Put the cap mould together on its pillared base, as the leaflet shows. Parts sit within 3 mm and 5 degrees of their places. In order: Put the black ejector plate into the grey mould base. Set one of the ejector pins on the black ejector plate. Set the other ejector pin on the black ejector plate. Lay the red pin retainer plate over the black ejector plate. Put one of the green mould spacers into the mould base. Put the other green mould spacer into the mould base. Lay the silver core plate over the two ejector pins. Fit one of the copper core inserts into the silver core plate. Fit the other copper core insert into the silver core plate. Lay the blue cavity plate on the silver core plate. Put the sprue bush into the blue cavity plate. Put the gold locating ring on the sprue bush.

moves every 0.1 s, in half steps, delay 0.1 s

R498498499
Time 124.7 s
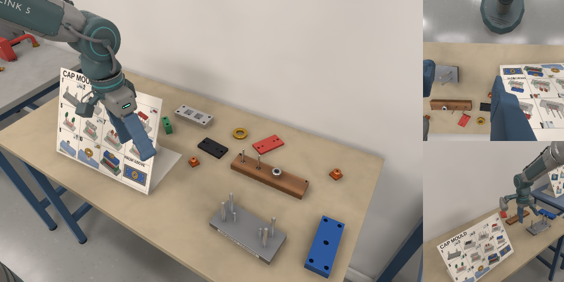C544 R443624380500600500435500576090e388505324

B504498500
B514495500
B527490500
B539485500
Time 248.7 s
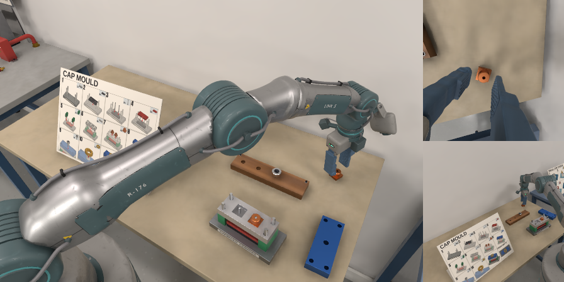C544 R589682404514599508586484548040e500590354

R496530498
R496520498
R494510499
R493502497
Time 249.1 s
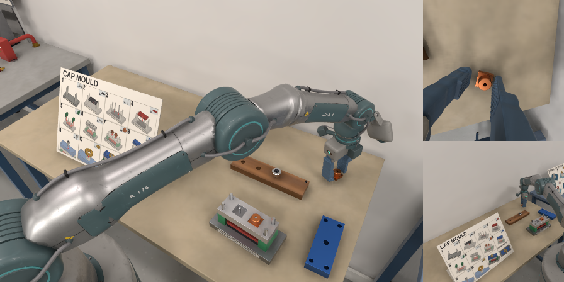C544 R589689404513599507587485547040e501593355

R493498497
hold
hold
R496496500500500500460
hold
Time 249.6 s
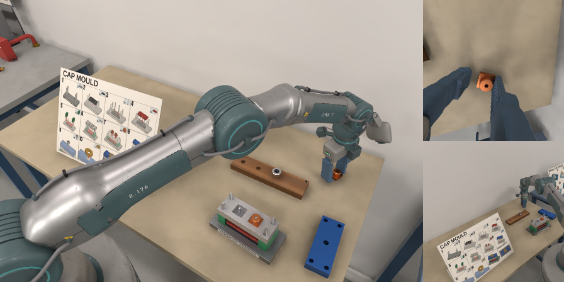C544 R588689404513599507587485547040e501592355

hold
hold
hold
hold
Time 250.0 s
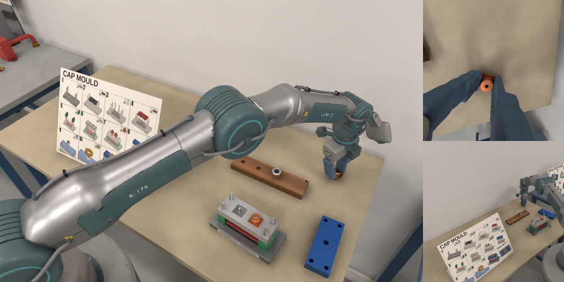C544 R588689404513599507587485547023e501592355

hold
hold
R496496498
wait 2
R496486498
R493474497
R475460487501496498500
R453454477500492500500
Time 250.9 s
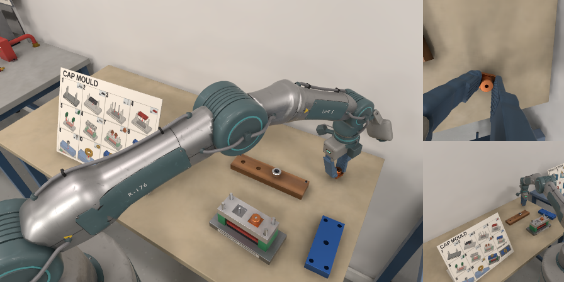C544 R587686404514599508587484548023e500590354

R430450466500490500500
R412458456499488502500
R403462452499488502500
R403464452499488502500
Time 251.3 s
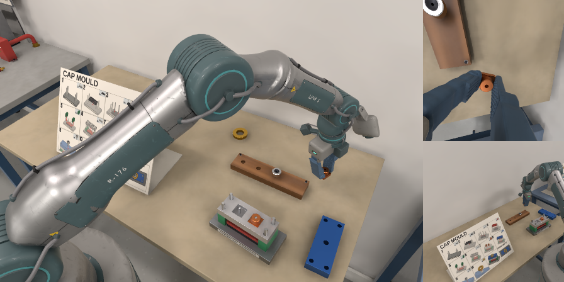C544 R572677396514599509582483554023e493566350

R405466452499488502500
R407466453498488503500
R405466452498486503500
R404466453499486502500
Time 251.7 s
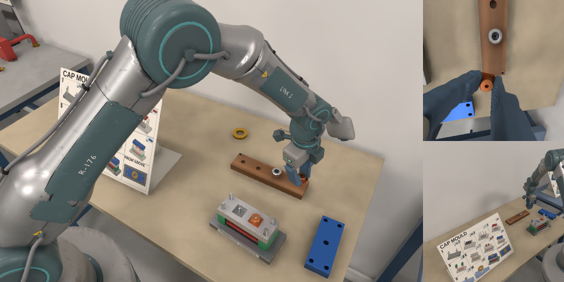C544 R552670385513599511577483562023e481546344

R406466452499488502500
R405466454498488503500
R405466453498488503500
R407468454499488502500
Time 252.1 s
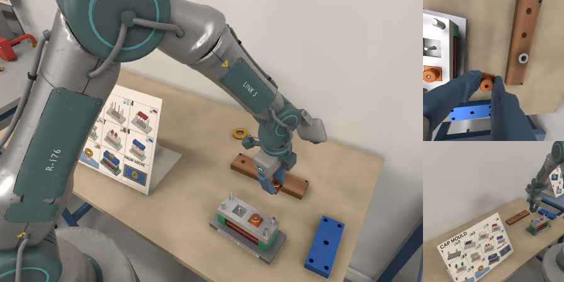C544 R531663375512599511571483569023e468531336

R408472454499488502500
R413478456499488502500
R435498468499490501500
R461514480499494501500
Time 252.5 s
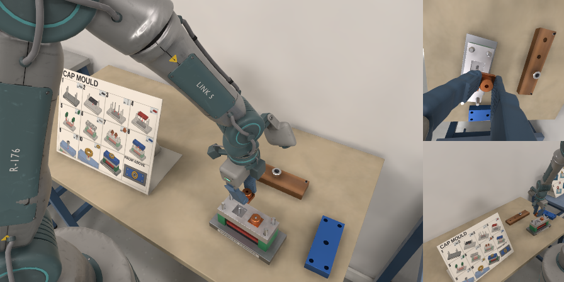C544 R512658365512599512564483575023e454521328

R483514492
hold
hold
hold
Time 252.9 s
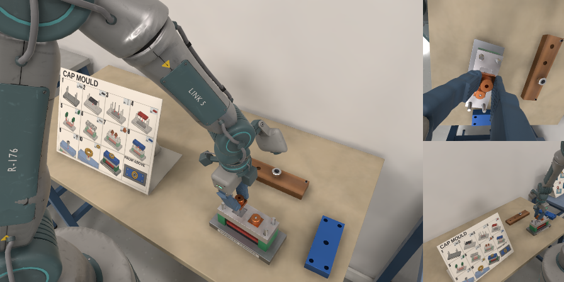C544 R509661364510599512563484576023e453521328

hold
hold
R500500500
hold
hold
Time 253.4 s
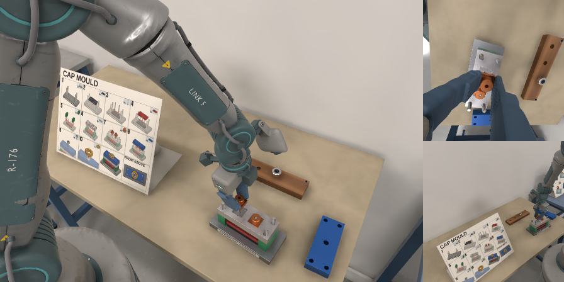C544 R509661364510599512563484576023e453521328

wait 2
R499500499
R499504499
R499506499501498501500
R497506500
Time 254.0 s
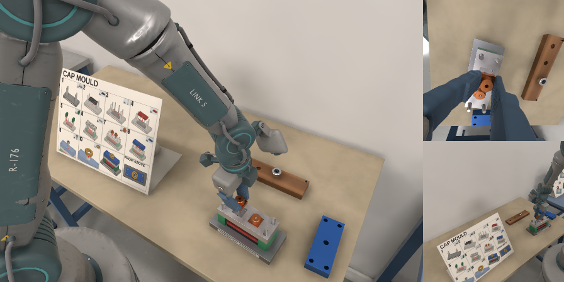C544 R509662364510599512563484576023e454521328

R497506500500500500500
R497506500
R499506499
R499504499
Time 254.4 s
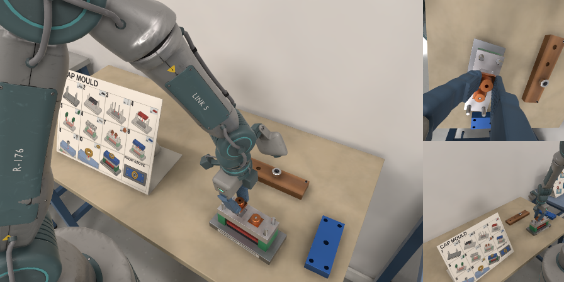C544 R509664364510599512562484577023e456522329

R499504499
R497504500
R497506500
R497506500
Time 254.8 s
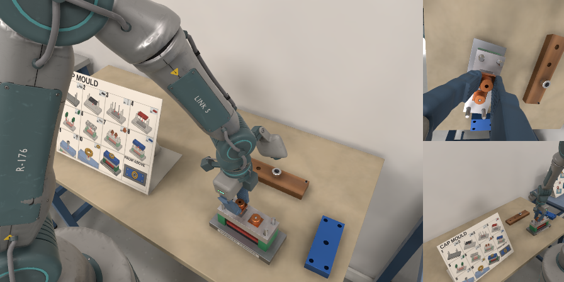C544 R509666364510599512562484577023e457523330

R499508499
R497508497
R497506497
R497504500
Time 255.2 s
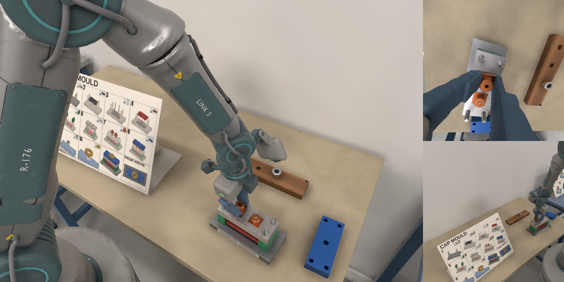C544 R509668364510599512562484577023e459524331

R497504500
R499504499
R497504500
R497504500
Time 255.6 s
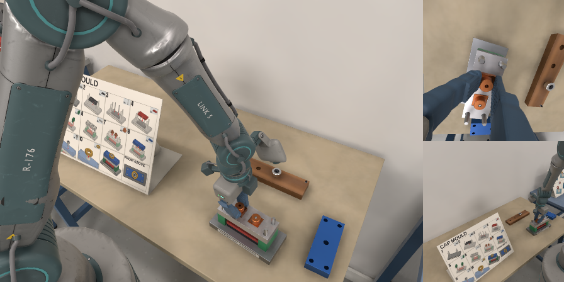C544 R509670364510599512562484577023e460525331

R499504499
R499506499
hold
hold
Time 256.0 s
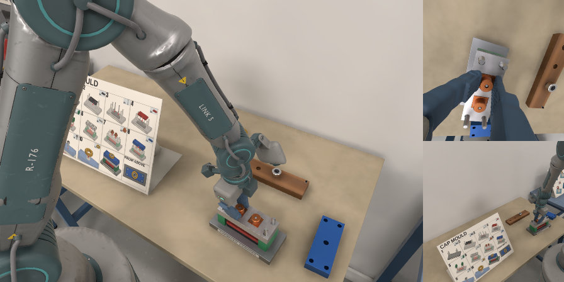C544 R509671364510599512562484577023e461525332

R497498500
hold
R497498500500500500511
hold
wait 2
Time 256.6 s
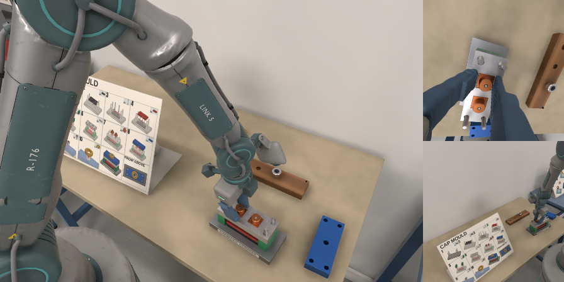C544 R510671364510599512562484576033e461525332

hold
hold
R499496501
R499478501
R500454500
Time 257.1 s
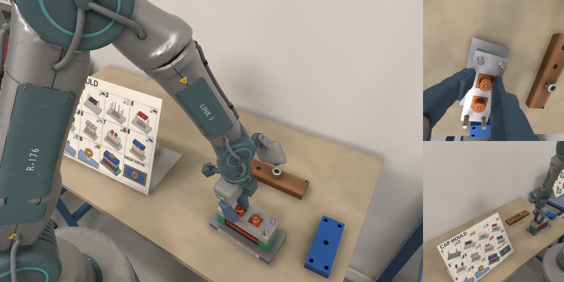C544 R510671364510599512563485577034e461525332

R504434496500506500500
R514430492500516500500
R534454486500526500500
R550482478499532501540
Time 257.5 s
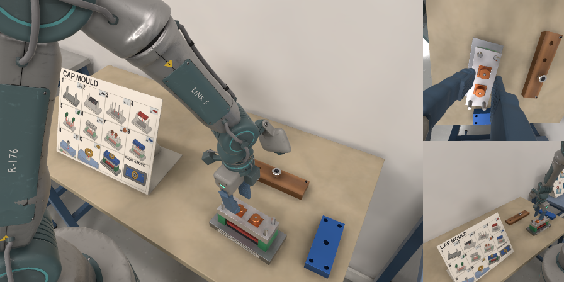C544 R511659363510599512567484573034e453520327

R560500475499536502540
R561506475499538502540
R557506474498538499534
R557508474498538499500
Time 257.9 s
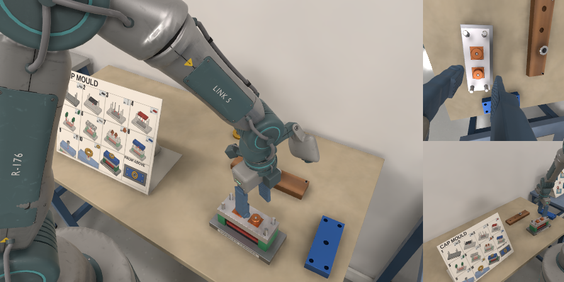C544 R524657358511599508584486553066e458523326

R557508475498536499500
R556508474498536499500
R555508474500536500500
R557508473500536500500
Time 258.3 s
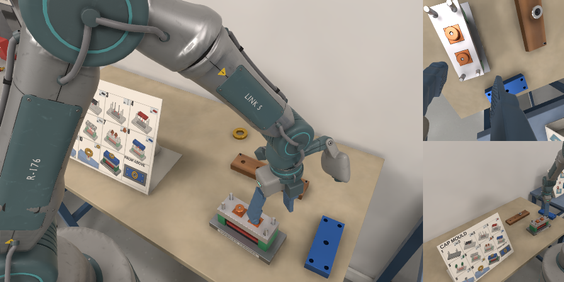C544 R537660353512599504595487527076e467527326

R558508474498536500500
R556510476498538500500
R554512477500538500500
R553516475500536500500
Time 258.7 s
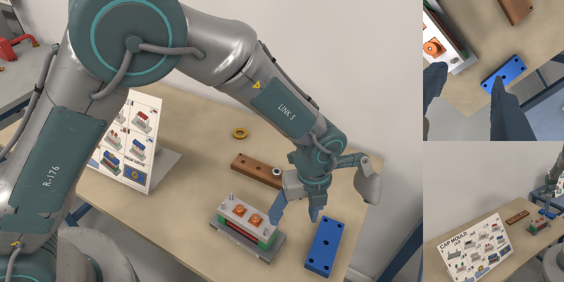C544 R550662347512599500599488500076e475533325

R551520477500536500500
R549526480500536500500
R543536482499536498500
R535544484499536498500
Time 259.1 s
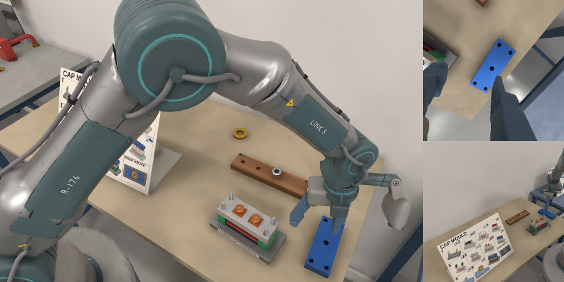C544 R562667342510599498595490472076e485541324

R521544489500530500500
R508540494500522500500
R499522498499512498500
hold
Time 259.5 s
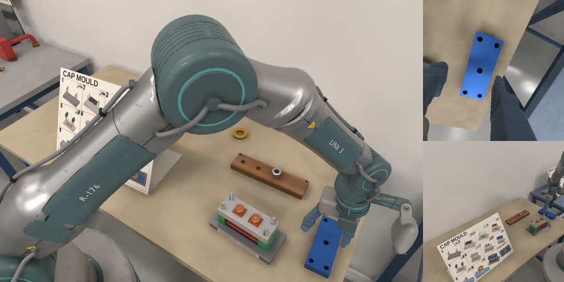C544 R567677339508600495587490451076e492550325

R497496502
hold
hold
hold
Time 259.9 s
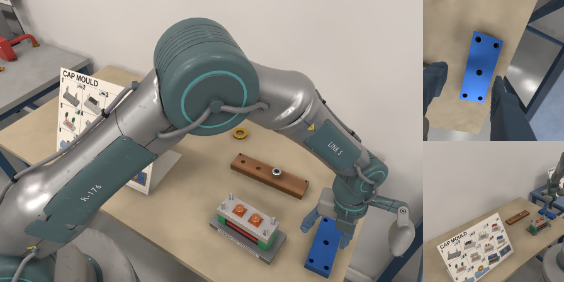C544 R567678340509599495586489450076e492550325

R503508501
R507522503500502500500
R507536503
R501542502500502500500
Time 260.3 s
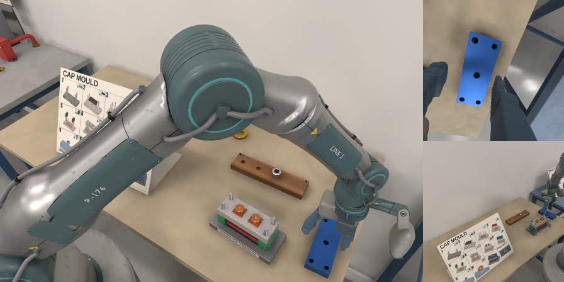C544 R569682340509599495585490449076e494552326

R498536501
R497524502
R494512502
R494502502
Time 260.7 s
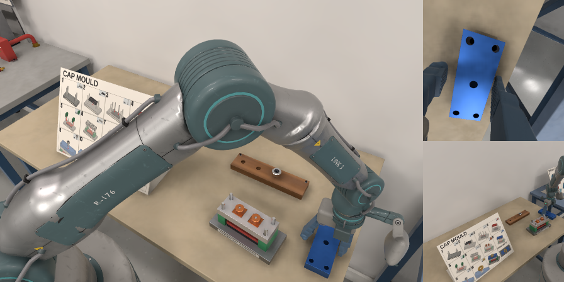C544 R569690340509599494585490448076e497557327

hold
hold
R497498499500500500460
R497498499500500500460
R497496499500500500460
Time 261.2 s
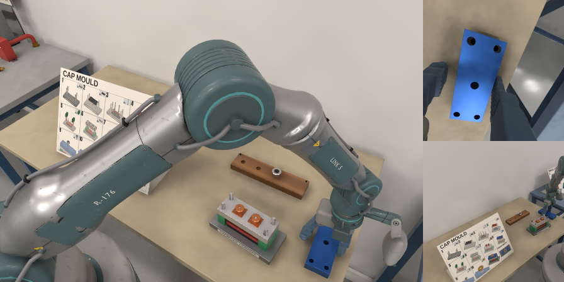C544 R568690340509599495585490448076e497558327

R497496502500500500460
R498496501500500500490
R498496501499500498490
R497496499499500498490
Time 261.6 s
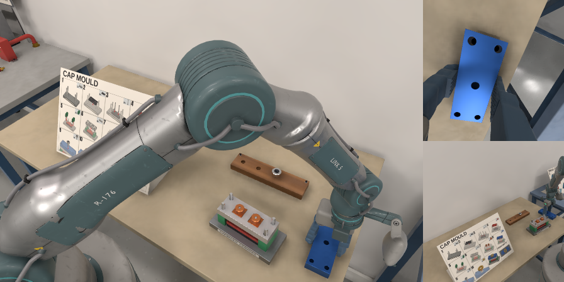C544 R568690340508600495585490448059e498558327

hold
hold
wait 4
R496496501
hold
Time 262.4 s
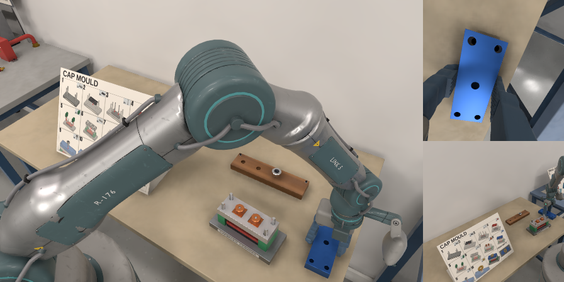C544 R568690340509599494585490448059e497558327

hold
R497486499
R497476499502496499500
R497456502502484499500
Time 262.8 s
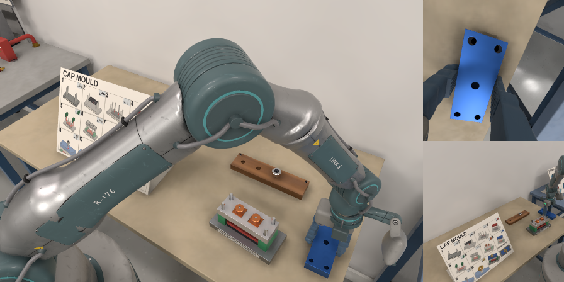C544 R568689340509599494585489449059e497557327

R492440503501474502500
R485432507501468502500
R480434509500466500500
R471440513500466500500
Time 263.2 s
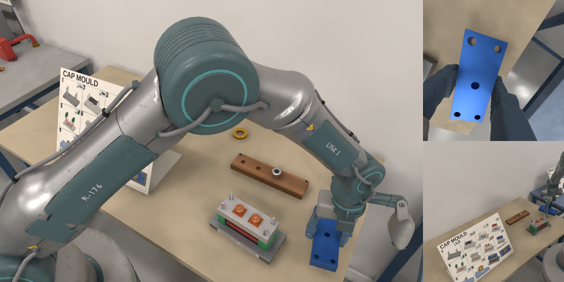C544 R566677341510599497594489467059e492550326

R465444515501464502500
R457450517501464502500
R453456521500466502500
R447462522500466502500
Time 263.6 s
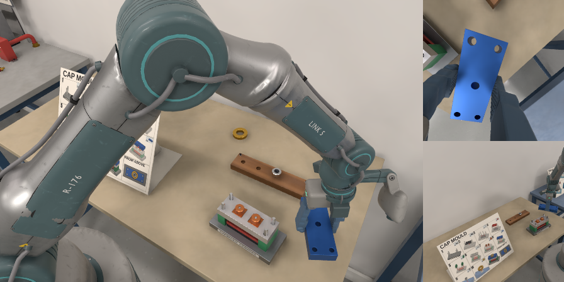C544 R559667345511599500599489494059e484540325

R444468523500464502500
R442474523500464500500
R443480525500466500500
R441482525500466502500
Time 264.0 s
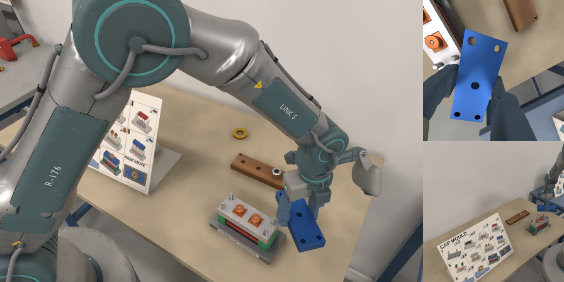C544 R547661350511599502597488521059e475533326

R440484525500466502500
R440486524499464502500
R439486524499464502500
R440486525501466503500
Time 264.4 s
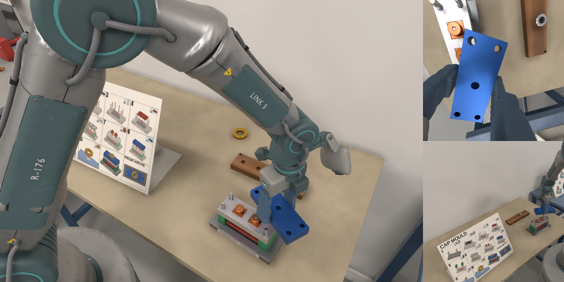C544 R534659355510599505588489546059e467528327

R438488525501466503500
R439490525499464502500
R441496523499466502500
R455510518499472502500
